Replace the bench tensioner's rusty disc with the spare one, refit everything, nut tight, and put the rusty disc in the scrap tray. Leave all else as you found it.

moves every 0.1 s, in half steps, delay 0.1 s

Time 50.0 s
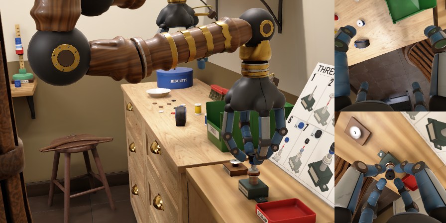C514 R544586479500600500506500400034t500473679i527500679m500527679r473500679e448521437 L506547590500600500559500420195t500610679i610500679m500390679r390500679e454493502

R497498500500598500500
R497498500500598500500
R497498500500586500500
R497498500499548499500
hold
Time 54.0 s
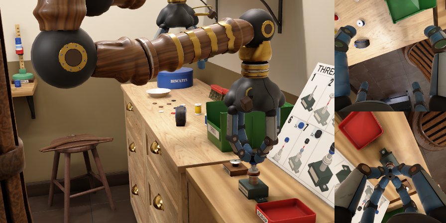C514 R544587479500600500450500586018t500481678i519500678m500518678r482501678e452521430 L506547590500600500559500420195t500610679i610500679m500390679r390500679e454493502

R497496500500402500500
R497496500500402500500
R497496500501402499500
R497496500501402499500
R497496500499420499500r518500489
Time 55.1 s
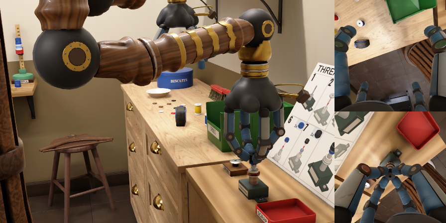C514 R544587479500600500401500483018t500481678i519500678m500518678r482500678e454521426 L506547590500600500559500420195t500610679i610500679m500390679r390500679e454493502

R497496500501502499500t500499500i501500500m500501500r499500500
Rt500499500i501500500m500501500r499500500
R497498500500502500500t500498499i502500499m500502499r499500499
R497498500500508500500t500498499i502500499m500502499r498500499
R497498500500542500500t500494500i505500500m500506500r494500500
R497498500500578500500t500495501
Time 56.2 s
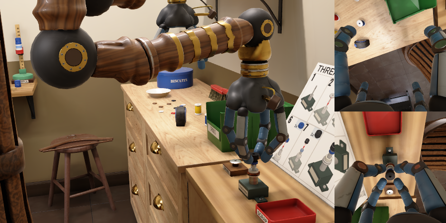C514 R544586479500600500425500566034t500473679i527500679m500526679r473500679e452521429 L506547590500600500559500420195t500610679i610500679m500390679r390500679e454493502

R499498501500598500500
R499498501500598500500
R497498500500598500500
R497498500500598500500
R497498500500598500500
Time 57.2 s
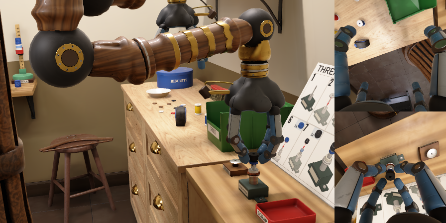C514 R544586479500600499585500552034t500473679i527500679m500527679r473500679e450521433 L506547590500600500559500420195t500610679i610500679m500390679r390500679e454493502

R497498500500598500500
R499498501500598500500
R499498501500598500500
R497498500500598500500
R497498500501598499500
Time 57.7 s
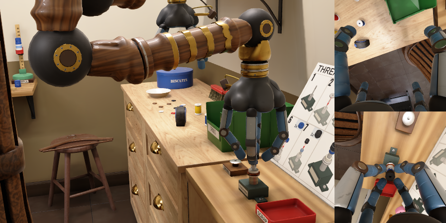C514 R544586479500600500593500462034t500473679i527500679m500527679r473500679e450521435 L506547590500600500559500420195t500610679i610500679m500390679r390500679e454493502

R497498500501598499500
R497498500500598500500
R497498500500598500500
R497498500500598500500
R497498500500598500500
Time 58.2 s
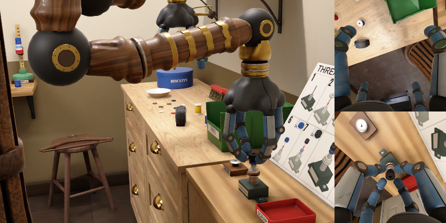C514 R544586479500600500524500403034t500473679i527500679m500527679r473500679e449521437 L506547590500600500559500420195t500610679i610500679m500390679r390500679e454493502

R497498500500598500500
R497498500500598500500
R497498500500598500500
R497498500499586499500
R496498501499548499500
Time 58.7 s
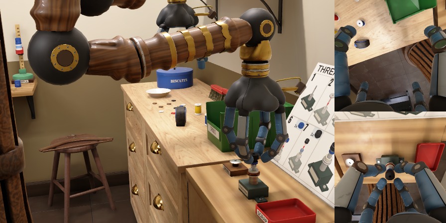C514 R544586479499600500436500423034t500473679i527500679m500527679r473500679e448521439 L506547590500600500559500420195t500610679i610500679m500390679r390500679e454493502

hold
R499498501
hold
hold
hold
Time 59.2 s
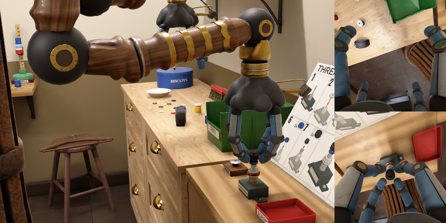C514 R544586479500600500421500438034t500473679i527500679m500527679r473500679e448521439 L506547590500600500559500420195t500610679i610500679m500390679r390500679e454493502

R497500500
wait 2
Rt500502500i499500500r501500500
Rt500506500i495500500m500496500r505500500
hold
R497500500501498499500t500506500i495500500m500496500r505500500
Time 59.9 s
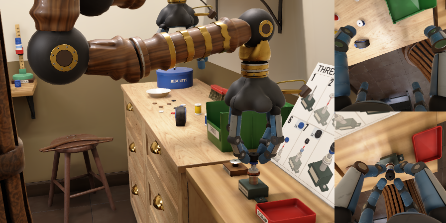C514 R544586479500600500422500438032t500475679i526500679m500526679r474500679e448521439 L506547590500600500559500420195t500610679i610500679m500390679r390500679e454493502

Rt500506500i495500500m500495500r505500500
R497498500500492500500t500501500i495500500m500495500r505500500
R497498500500458500500t500500499i499500500m500495500r503500500
R497498500500422500500t500505497i495500497m500496498r505500497
R497498500500404500500t500512495i488500493m501490494r512500493
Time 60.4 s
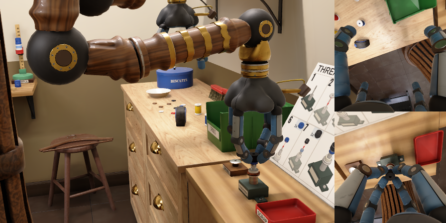C514 R544587479500600500431500427022t500479680i521500680m499521680r479500680e447521439 L506547590500600500559500420195t500610679i610500679m500390679r390500679e454493502

R497498500500402500500t500517492i480500489m501483489r519500489
R497498500500402500500t500517491i479499488m501480488r521500488
R497498500499402499500
R497496500499402499500
R497496500500402500500t500515492i480497488m503481489r520502488
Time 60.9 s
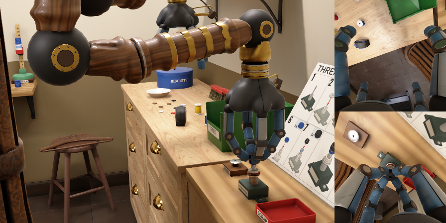C514 R544587479500600500516500401018t500482679i519502678m498520678r481499679e448521437 L506547590500600500559500420195t500610679i610500679m500390679r390500679e454493502

R497496500500402500500
R497496500500402500500
R497496500500400500500i480495489m504481489
R497496500500400500500
R497496500499402499500
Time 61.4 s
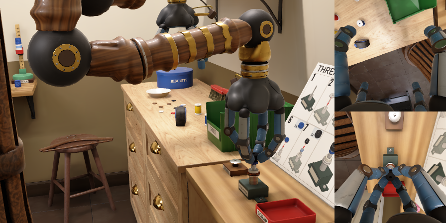C514 R544587479500600500593500464018t500482679i519502678m498520678r481499678e449521435 L506547590500600500559500420195t500610679i610500679m500390679r390500679e454493502

R499496501499402499500
R499496501500402500500i480496488r520503488
R499496501500402500500
R499496501500402500500
R499496501500402500500
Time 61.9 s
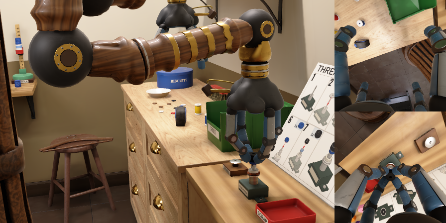C514 R544587479500600500589500545018t500482679i519500678m499520678r481500678e450521433 L506547590500600500559500420195t500610679i610500679m500390679r390500679e454493502

R497496503499402499500
R496496501499402499500m504480489r519503489
R496496501500402500500
R496496501500402500500
R496496501500402500500
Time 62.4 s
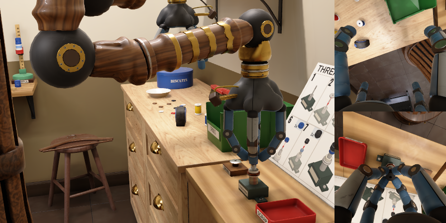C514 R544587479500600500517500599018t500482679i519500678m499520678r481500678e451521431 L506547590500600500559500420195t500610679i610500679m500390679r390500679e454493502

R496496501500402500500
R496496501500402500500
R496496501500400500500
R496496501500400500500
R496496501500402500500m505480488
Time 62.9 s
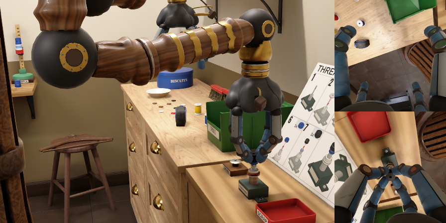C514 R544587479500600500424500565018t500482679i519500678m499520678r481500678e453521429 L506547590500600500559500420195t500610679i610500679m500390679r390500679e454493502

R496496501501402499500
R494496500501402499500
R494496500500414500500
R496496501500452500500
R496496501500486500500
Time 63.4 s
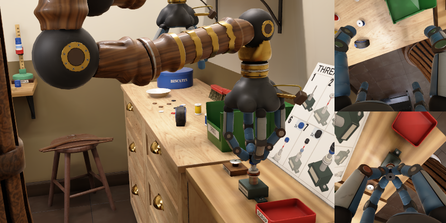C514 R544587479500600500401500490018t500482679i519499678m501519678r481500678e454521427 L506547590500600500559500420195t500610679i610500679m500390679r390500679e454493502

hold
Rm501481488
Rt500510495i486499493m501487493r512501493
Rt500502499i497500499m500497499r503500499
Rt500499500i501500500m500501500r499500500
Rt500499500i501500500m500501500r499500500
R496498498500502500500t500499499i501500499m500502499r498500499
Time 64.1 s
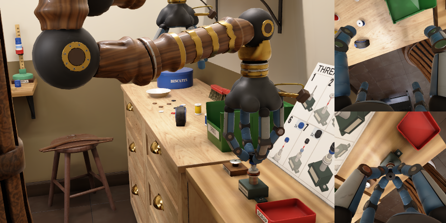C514 R544586479500600500401500483022t500480680i521499679m501521679r480501679e454521426 L506547590500600500559500420195t500610679i610500679m500390679r390500679e454493502

R497498500500504500500t500498499i502500499m500502499r498500499
R497498500500516500500t500493499i506500499m500507500r493500500
R497498500500550500500t500493499i507501500m499505501r494500501
R499498499500584500500t500496500i504501500
R497498500500596500500
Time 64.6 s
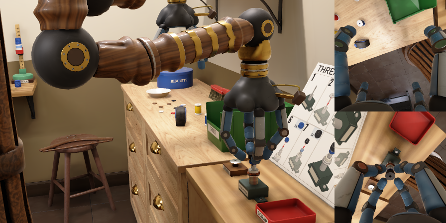C514 R544586479500600500401500510034t500472679i527500678m501526678r474501679e453521427 L506547590500600500559500420195t500610679i610500679m500390679r390500679e454493502

R497498500500598500500
R499498501500598500500
R499498501500598500500r499499500
R497498500500598500500
R497498500500598500500
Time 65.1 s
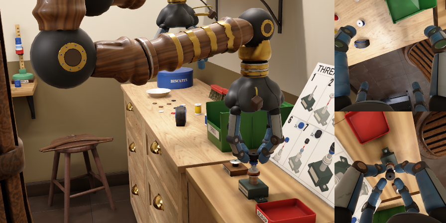C514 R544586479500600500449500586034t500473679i528500679m500527679r473500679e452521429 L506547590500600500559500420195t500610679i610500679m500390679r390500679e454493502

R497498500500598500500
R497498500500598500500
R497498500500598500500
R499498501500598500500
R497498503500598500500
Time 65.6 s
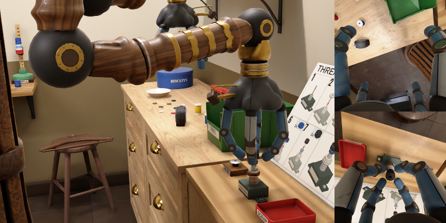C514 R544586479500600500539500592034t500473679i528500679m500527679r473500679e451521431 L506547590500600500559500420195t500610679i610500679m500390679r390500679e454493502

R497498500500598500500
R497498500500598500500
R497498500500598500500
R497500500500598500500
R497500500501598499500
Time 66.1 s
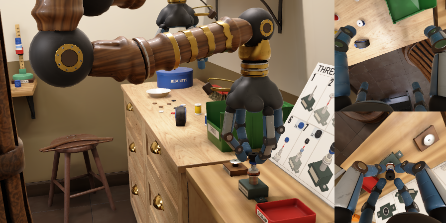C514 R544586479500600499597500523034t500473679i528500679m500527679r473500679e450521434 L506547590500600500559500420195t500610679i610500679m500390679r390500679e454493502

R497498500501598499500
R497498500500598500500
R497498500500598500500
R497498500500598500500
R497498500500598500500
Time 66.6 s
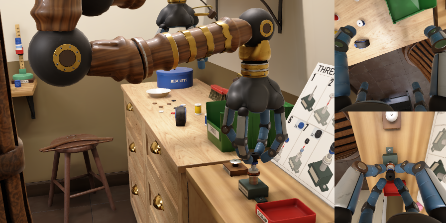C514 R544586479500600500576500435034t500473679i528500679m500527679r473500679e449521436 L506547590500600500559500420195t500610679i610500679m500390679r390500679e454493502

R497498500501598499500
R497498500501598499500
R497498500500598500500
R499498501500598500500
R499498501500598500500
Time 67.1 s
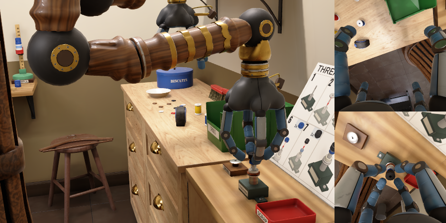C514 R544586479500600500493500400034t500473679i528500679m500527679r473500679e448521437 L506547590500600500559500420195t500610679i610500679m500390679r390500679e454493502

R497498500500598500500
R497498500500598500500
R497498500500578500500
R496498501500540500500
hold
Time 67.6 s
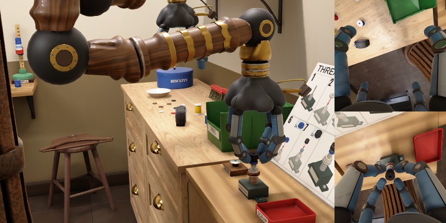C514 R544586479500600500422500437034t500473679i528500679m500527679r473500679e448521439 L506547590500600500559500420195t500610679i610500679m500390679r390500679e454493502

hold
hold
Rt500505500i496500500m500495500r505500500
R500498500499498499500
Rt500505500i496500500m500495500r505500500
R497498500500498500500t500505500i495500500m500495500r505500500
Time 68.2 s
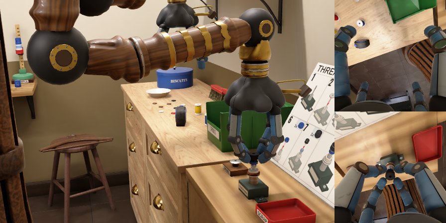C514 R544586479500600500422500438028t500476679i525500679m500524679r475500679e447521439 L506547590500600500559500420195t500610679i610500679m500390679r390500679e454493502

Rt500505500m500495500r505500500
R497498500500492500500t500505500i495500500m500495500r505500500
R499498499500458500500t500500499i495500500m500500499r501500499
R499498499500422500500t500502499i499500500m500497499r503500499
R497500500500406500500t500507497i495500497m500491496r509500496
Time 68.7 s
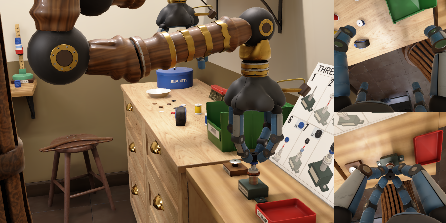C514 R544586479500600500431500427021t500480680i520500679m500521680r479500680e448521439 L506547590500600500559500420195t500610679i610500679m500390679r390500679e454493502

R497498500500402500500t500512495i489500494m500485493r515501493
R497498500500402500500t500514493i484500491m500481490r519501490
R497498500501402499500
R499498499501402499500
R499498499499404499500r517499490
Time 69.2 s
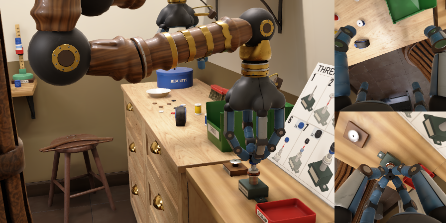C514 R544586479500600500516500401018t500481680i519500679m501519679r481500679e448521437 L506547590500600500559500420195t500610679i610500679m500390679r390500679e454493502

R499498501499404499500m498483491
R499498501500402500500
R499498501500402500500
R499498501500402500500
R497498500500402500500
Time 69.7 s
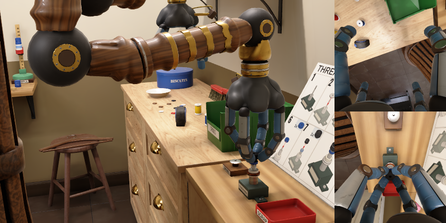C514 R544586479500600500589500453018t500481680i519500678m501519679r481500679e449521435 L506547590500600500559500420195t500610679i610500679m500390679r390500679e454493502

R497498500500404500500
R497498500500404500500
R497498500499402499500
R497498500499402499500
R497498500500402500500
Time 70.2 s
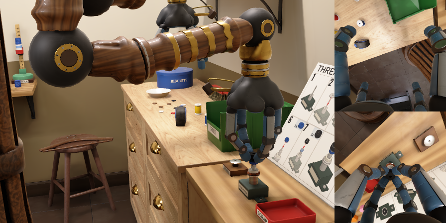C514 R544586479500600500590500543018t500481680i519500679m501519679r481500679e450521433 L506547590500600500559500420195t500610679i610500679m500390679r390500679e454493502

R497498500500402500500i485502491m497483490r516498491
R497498500500404500500
R497498500500404500500
R499498501499402499500
R499498501499402499500
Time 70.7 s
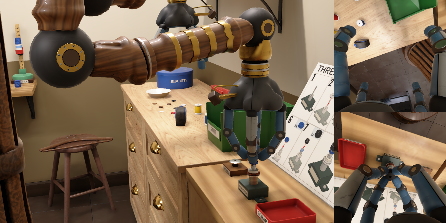C514 R544586479500600500520500598018t500481679i519501678m500519679r481500679e451521431 L506547590500600500559500420195t500610679i610500679m500390679r390500679e454493502

R497498500500402500500
R497498500500402500500
R497498500500404500500
R497498500500404500500
R497498500500402500500
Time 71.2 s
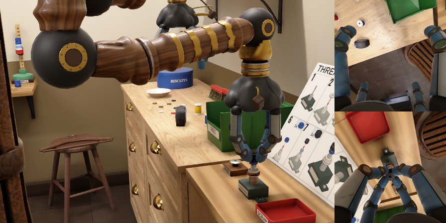C514 R544586479500600500433500575018t500481679i519500678m500519679r481500679e452521429 L506547590500600500559500420195t500610679i610500679m500390679r390500679e454493502

R497498500501402499500
R497498500501404499500
R497496500499416499500
R497490500499452499500t500513493i486500492m498483491
R497484500
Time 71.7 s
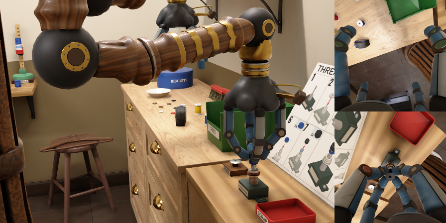C514 R544586479500600500400500495018t500481679i519500678m500519679r481500679e454521427 L506547590500600500559500420195t500610679i610500679m500390679r390500679e454493502

R497482500
R496484501500500500500
R497490503
R499494501
hold
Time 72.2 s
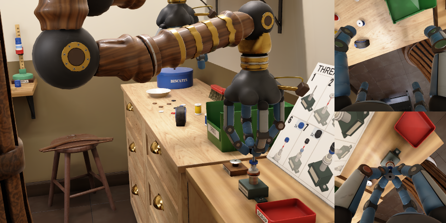C514 R544582479500600500401500488018t500481679i519500678m500519679r481500679e454521427 L506547590500600500559500420195t500610679i610500679m500390679r390500679e454493502

hold
R491496505500508500500
R484492515500516500500
R471494530500522500500
R458502543500528500500
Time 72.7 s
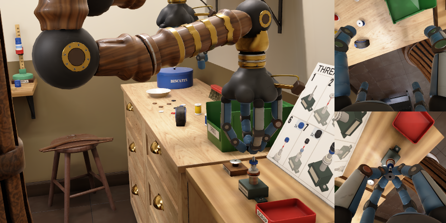C514 R542581481500600500400500496018t500481679i519500678m500519679r481500679e454521427 L506547590500600500559500420195t500610679i610500679m500390679r390500679e454493502

R450510549500532500500
R450518552500532500500
R450536552500532500500
R452554551500530500500
R453564549501528501500
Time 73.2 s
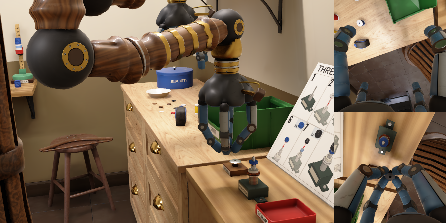C514 R529588495500600499403500526018t500481679i519500678m500519679r481500679e451521426 L506547590500600500559500420195t500610679i610500679m500390679r390500679e454493502

R456566547503526500500
R463562537501522499500
R471552527501516499500
R483536514501510499500
R491522505
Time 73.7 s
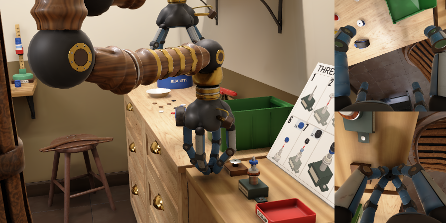C514 R520605505500600500411500545018t500481679i519500678m500519679r481500679e451521428 L506547590500600500559500420195t500610679i610500679m500390679r390500679e454493501

R497510500
hold
hold
hold
Rt500510495i490501495m498487494r513499494
Rt500503498i496500498m499495498r504500498
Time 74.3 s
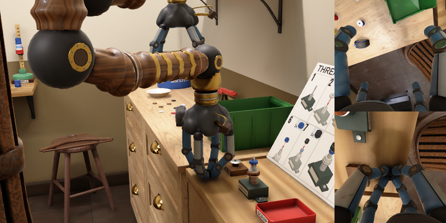C514 R520607506501600500411500546018t500481679i519500678m500519679r481500679e451521428 L506547590500600500559500420195t500610679i610500679m500390679r390500679e454493502

Rt500499500i501500500m500501500r499500500
Rt500499500i501500500
Rt500499500i502500500m500502500r499500500
R499498501t500498499i502500499m500502499r498500499
R499484501t500494499i506500499m500506499r494500499
